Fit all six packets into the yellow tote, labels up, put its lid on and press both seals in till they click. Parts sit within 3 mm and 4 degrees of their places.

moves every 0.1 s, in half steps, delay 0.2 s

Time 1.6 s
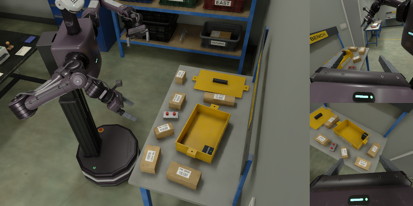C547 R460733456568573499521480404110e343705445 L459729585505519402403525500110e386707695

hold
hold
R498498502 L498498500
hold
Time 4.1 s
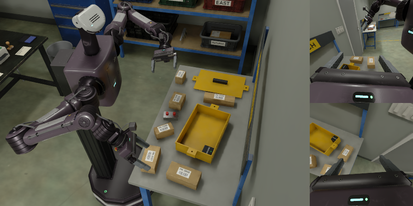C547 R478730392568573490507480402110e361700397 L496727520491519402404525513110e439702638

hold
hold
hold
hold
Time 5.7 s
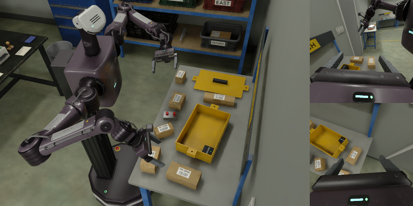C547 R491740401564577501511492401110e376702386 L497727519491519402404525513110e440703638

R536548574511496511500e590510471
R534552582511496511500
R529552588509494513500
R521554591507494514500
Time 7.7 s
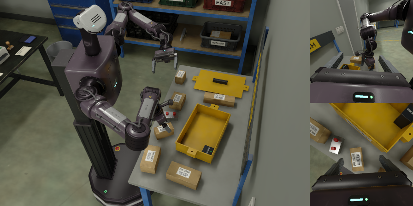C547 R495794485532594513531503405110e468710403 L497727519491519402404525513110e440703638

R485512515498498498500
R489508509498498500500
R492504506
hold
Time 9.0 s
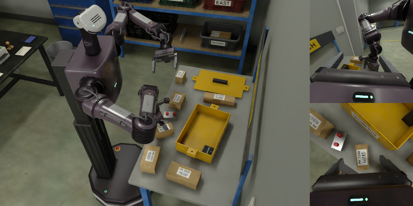C547 R491797490532594512534500406110e474711411 L497727519491519402404525513110e440703638

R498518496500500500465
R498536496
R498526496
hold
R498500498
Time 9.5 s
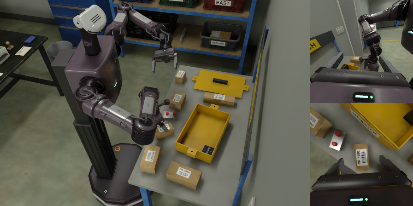C547 R491801490532594512534500406110e474713411 L497727519491519402404525513110e440703638

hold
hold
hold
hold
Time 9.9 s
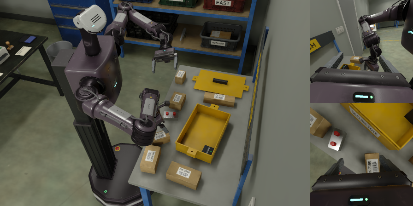C547 R491802489532594512534500406110e474714411 L497727519491519402404525513110e440703638

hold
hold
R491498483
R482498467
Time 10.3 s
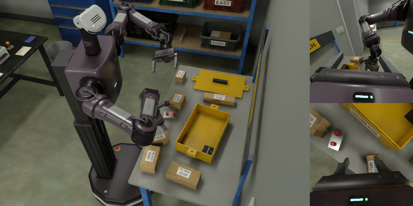C547 R491802489532594512534500406075e474714411 L497727519491519402404525513110e440703638

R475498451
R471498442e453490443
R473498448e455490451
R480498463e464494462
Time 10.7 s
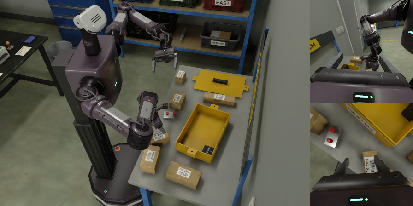C547 R488802483532594512534500406075e469713404 L497727519491519402404525513110e440703638

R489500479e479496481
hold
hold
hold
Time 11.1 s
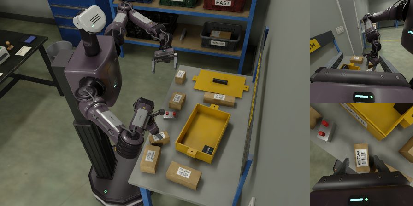C547 R484802475532594512534500406075e461711396 L496727519491519402404525513110e440703638

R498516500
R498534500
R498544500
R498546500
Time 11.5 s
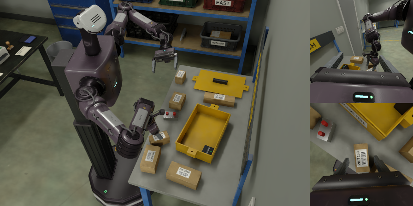C547 R484804475532594512534500406075e461712396 L497727519491519402404525513110e440703638

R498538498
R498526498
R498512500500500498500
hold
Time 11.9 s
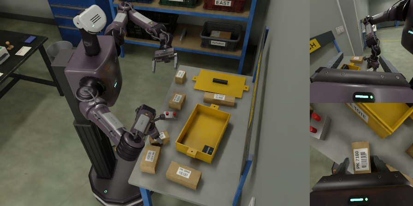C547 R484813475531594512534500406075e460718397 L497727519491519402404525513110e440703638

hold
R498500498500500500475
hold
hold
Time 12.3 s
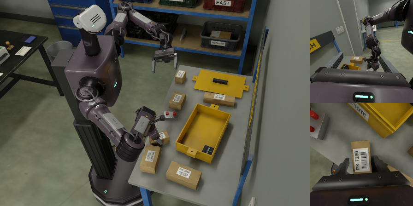C547 R484815475532594512534500406075e460719397 L496727519491519402404525513110e440703638

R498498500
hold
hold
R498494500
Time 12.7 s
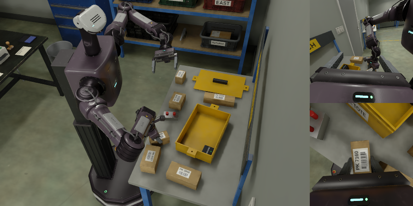C547 R484815475532594511534500406052e460719397 L497727519491519402404525513110e440703638

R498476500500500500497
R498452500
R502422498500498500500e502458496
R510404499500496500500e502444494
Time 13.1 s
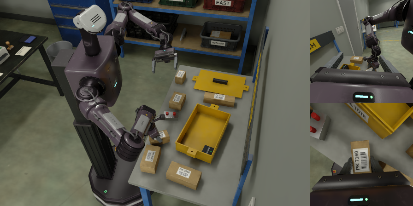C547 R484812475532594511534500406052e460718397 L497727519491519402404525513110e440703638

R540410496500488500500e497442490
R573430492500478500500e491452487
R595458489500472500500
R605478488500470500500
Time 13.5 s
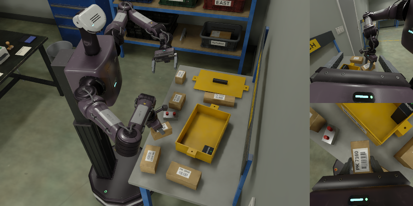C547 R488795475531594513539500408052e460707395 L496727519491519402404525513110e440702638

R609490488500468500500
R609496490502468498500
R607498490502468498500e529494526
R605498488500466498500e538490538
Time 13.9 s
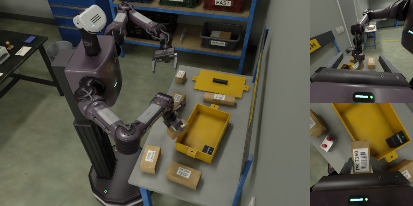C547 R514789472526594520561500421052e460703395 L497727519491519402404525513110e440703638

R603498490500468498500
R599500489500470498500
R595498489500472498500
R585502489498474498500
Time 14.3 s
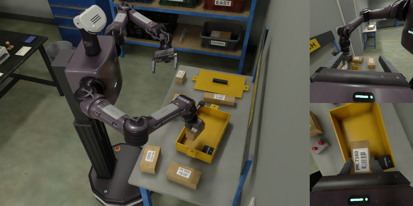C547 R535789470521594526577501436052e468702403 L497727519491519402404525513110e440703638

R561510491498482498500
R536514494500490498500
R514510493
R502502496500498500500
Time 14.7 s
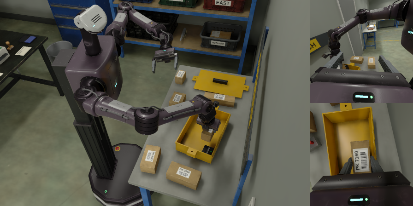C547 R554791469516594530588500452052e477702416 L497727519491519402404525513110e439702638

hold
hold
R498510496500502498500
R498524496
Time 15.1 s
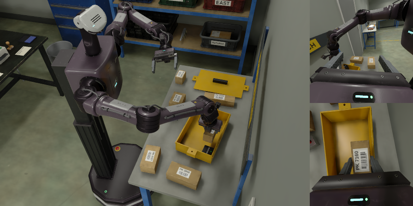C547 R555792468515594530589500454052e478703418 L496727519491519402404525513110e439702638

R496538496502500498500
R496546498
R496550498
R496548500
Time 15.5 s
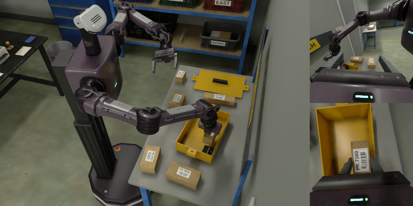C547 R556798468516594531589500454052e479706418 L497727519491519402404525513110e439702638

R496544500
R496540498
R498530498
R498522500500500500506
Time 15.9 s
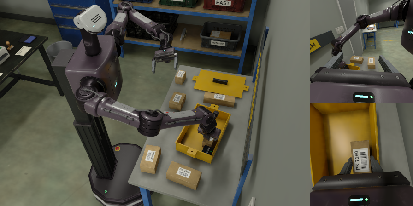C547 R555808468516594531589500454052e479712421 L497727519491519402404525513110e439702638

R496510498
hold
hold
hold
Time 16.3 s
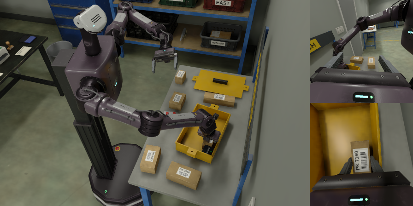C547 R556813468516594531589500454052e480715422 L497727519491519402404525513110e439702638

hold
R498498500498502498500
R498494498493506488500
R496488496487510477500
R494482496482514463500
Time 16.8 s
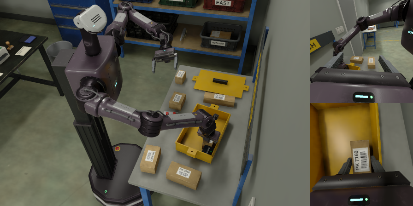C547 R555814468517594531588500453058e480715422 L497727519491519402404525513110e439702638

R492478496477518453500
R492480496478518457500
R496484498482516465500
R504492494489510477500
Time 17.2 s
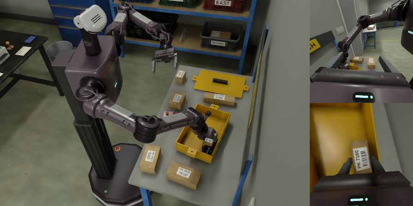C547 R555810468543589515579471446058e475713413 L496727519491519402404525513110e439702638

R510498493495504490500
R515500487
R515498487
R508498492
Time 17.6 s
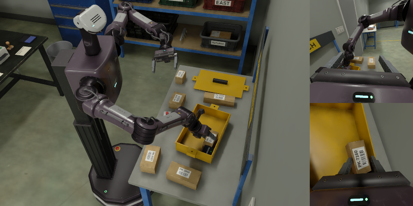C547 R556808467559581503568452444058e474713412 L497727519491519402404525513110e440702638

hold
hold
hold
R494476500 L513512481504500500500
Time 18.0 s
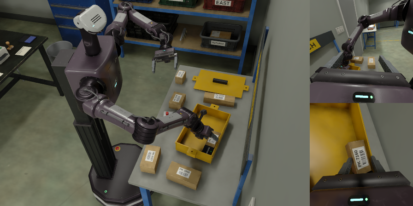C547 R558808465559581503568452444058e475713413 L497727519491519402404525513110e440702638

R492450500 L534528462510500501500
R488424493502504502500e493458484 L555542443516500501500
R481412483506508504500 L566554428520500501500
R469424450512520509500 L557566415524500501500e619574420
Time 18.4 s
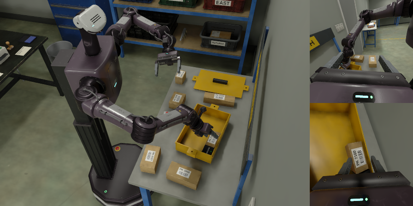C547 R557801465559581503568452444058e474711411 L502731514491523403404524515110e446711636

R457448417515534513500 L537574410528500502497
R452472397519542515500 L505580408530500502500
R450488393519544515500 L479584411532500502500
R452496393517546515500 L459582418532498502500
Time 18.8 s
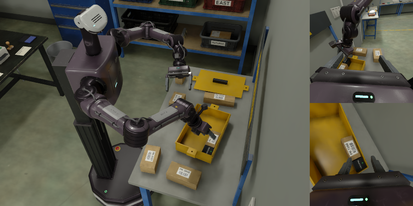C547 R552788456555584500561460431058e467703402 L513744498490537408404520518110e471728620

R454500393515548515500 L444580423530498502500
R454502395515548513500 L434578426528500502500
R454502395513548513500e458500472 L432576430528500502500
R456500397511546513500e463498478 L432574430528498502500
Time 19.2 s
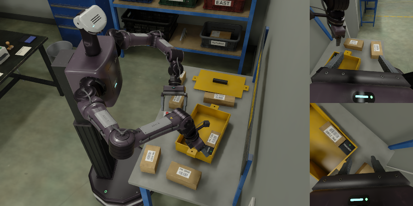C547 R541787432544590495536477410058e455703391 L506763479489558419403513522107e484734603

R457500401509544511500e465500482 L432576430526498499497
R457504407508542508500e469502484 L432576430526498499500
R465502418506540508500 L432572432528500502500
R473508442504530506500 L434570434526500501500
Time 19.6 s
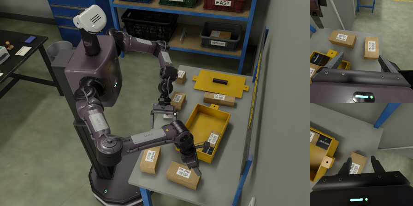C547 R531788407532594490500489401058e444703385 L489782461489575435403507524107e491739583

R482516465502518504500 L437568438524498501500
R491510485 L449552451520498501500
L464534468514500499500
L481516487
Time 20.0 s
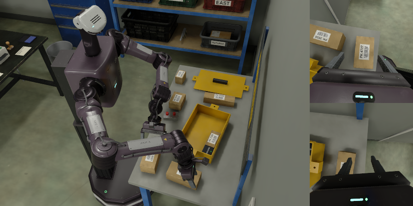C547 R526790394526596487481492402058e440704383 L475798446488586450403501524104e492742557

L492504498
hold
hold
hold
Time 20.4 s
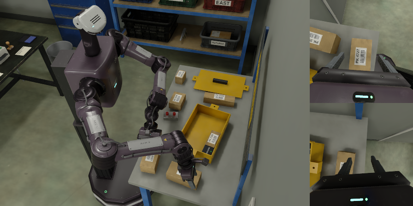C547 R526790395526596487481492402058e440704383 L472801443489588454403500524104e491742548

hold
L498496502
R498498504 L498496504
hold
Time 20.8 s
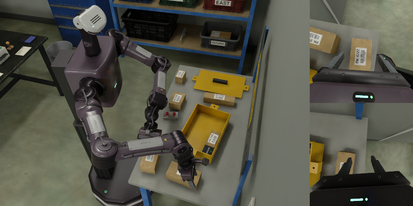C547 R526790394526596487481492402058e440704383 L472801443489588454403500524104e491742548

hold
R498498504
hold
L498508502
L498524502
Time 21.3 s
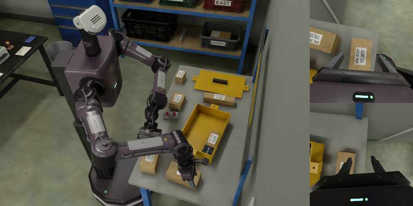C547 R526790395526596487481492402058e440704383 L472801443489588454403500524104e491742548

L500538502
L500546502
L500542502
L500532502500500500500
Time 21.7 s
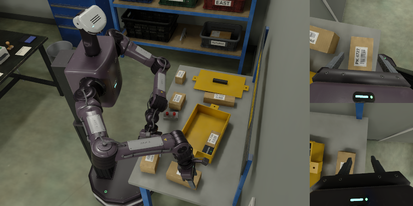C547 R526790395526596487481492402058e440704383 L472807443489588454403500525104e490743549

L498520502500500500474
hold
L498500502500500500500
hold
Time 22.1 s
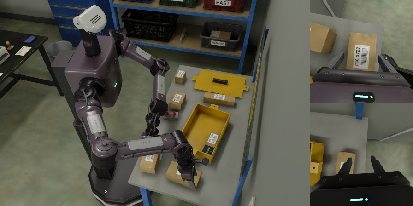C547 R526790395526596487481492402058e440704383 L472814443489588454403500525104e488746549

hold
hold
hold
hold
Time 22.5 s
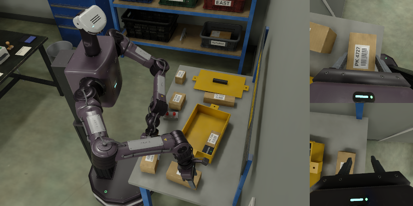C547 R526790395526596487481492402058e440704383 L472814443489588455403500525080e488746548

L498482504
L498456502
L504424502500496500500
L514396507500490500500
L541398518500472500500
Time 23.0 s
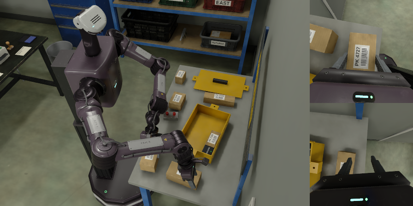C547 R526790395526596487481492402058e440704383 L472810443489588455403500525080e489744548

L580424533500448500500e517480527
L612454542500430500500e510494535
L623478549500420500500e508494533
L623492551500418500500
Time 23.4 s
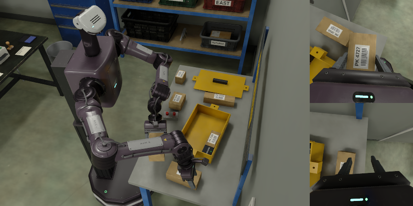C547 R526790395526596487481492402058e440704383 L485789447502588453400500495080e494738551

L621498551500418500500e513474515
L617500549500422498500e514468503
L609500548500428498500e508478492
L588506543500440500500
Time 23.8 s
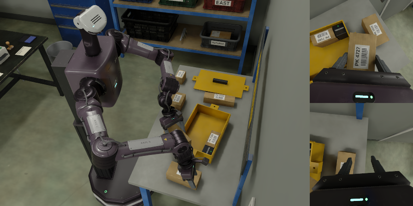C547 R526790395526596487481492402058e440704383 L510788457525589461417499445080e496735557

L560514531500456500500
L533514518500474498500
L510506509
L500498504
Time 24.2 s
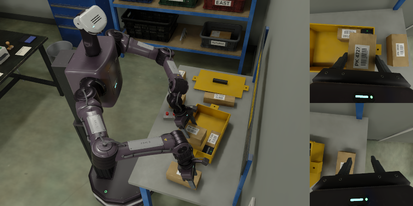C547 R526790395526596487481492402058e440704383 L530790465540589478452500412080e497732556

hold
hold
L498510502
L498524500
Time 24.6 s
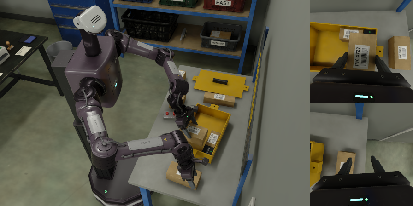C547 R526790395526596487481492402058e440704382 L531791466541588478453500412080e497733556

L498536502
L498544502
L498548504
L496546504
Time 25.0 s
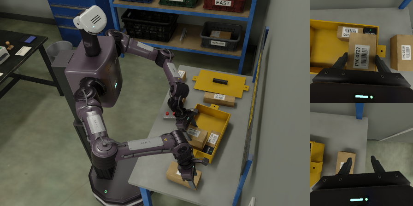C547 R526790395526596487481492402058e440704383 L531797466541588478453500412080e496734556

L496544504
L498540502
L498530502
L496520502500502500506
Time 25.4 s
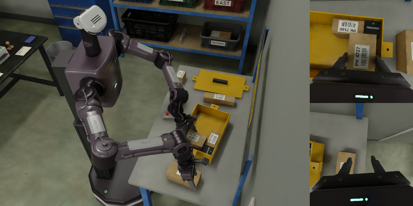C547 R526790395526596487481492402058e440704383 L531808466541588478453500412080e494738557

L496508502
L498500502
hold
hold
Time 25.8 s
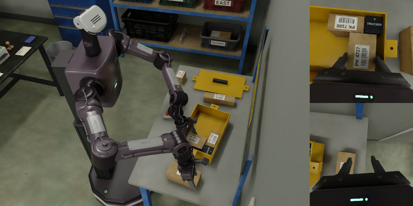C547 R526790395526596487481492402058e440704383 L531812466541588478453500412080e494739557

hold
L498498502498500500500
L496492504490504503500
L494488506481510509500
L494482508473516515500
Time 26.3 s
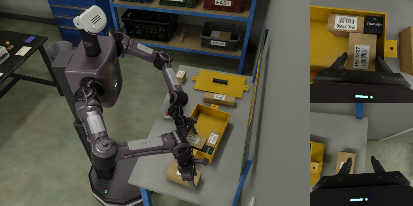C547 R526790395526596487481492402058e440704383 L531812465541588478453500412086e494739557

L494480508467520518500
L496482508471518514500
L496488504479514511500
L490494493488506505500
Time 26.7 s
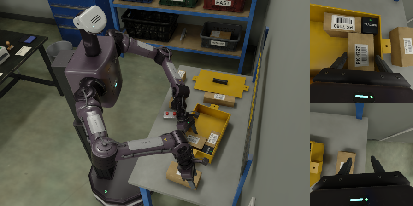C547 R526790395526596487481492402058e440704383 L530809466529586458444479420086e494740570

L489496487496502502500
L489498483
L491498485
L492500492
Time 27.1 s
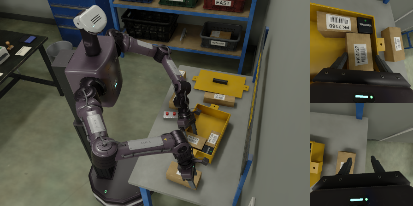C547 R526790395526596487481492402058e440704383 L529807465522582448441468426086e493741574

hold
hold
hold
hold
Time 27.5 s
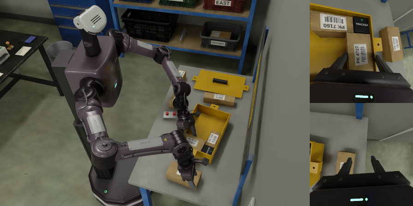C547 R526790395526596487481492402058e440704383 L528808463522583448441469426086e493741572

hold
L498498504
hold
L500498504
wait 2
L500474508
L507452518500498500500
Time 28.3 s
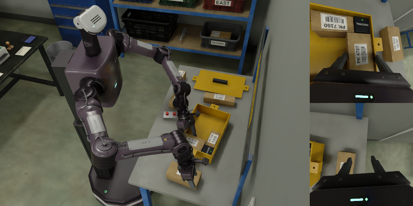C547 R526790395526596487481492402058e440704383 L528808463521582448441468426086e493741572

L525450547504496500500
L542460576508494502497
L555472593510492503500
L561488600512490501500
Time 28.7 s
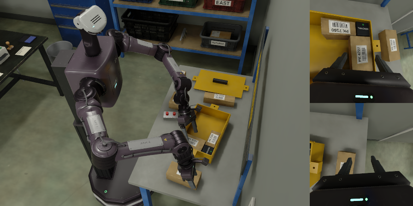C547 R526790395526596487481492402058e440704383 L529801466522583448441469425086e494737576

L562498602514488501500
L560500602514488501500
L560500602514488501500
L560500602514488501496
